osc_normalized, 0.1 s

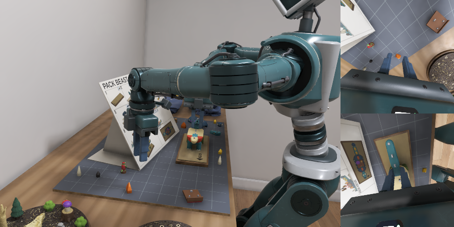R 354 15 92, 0 0 -100, -94 -34 0, 17. L 357 411 110, 0 -1 -100, -83 56 0, 30. Base. Camera -64 1092 461, 43 -86 -28, -89 -46 7

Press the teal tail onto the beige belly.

[0.003, 0.000, -0.020, 0.000, 0.000, 0.000, 1.00, 0.000, 0.000, 0.000, 0.000, 0.000, 0.000, 0.45, 0.000, 0.000, 0.000]
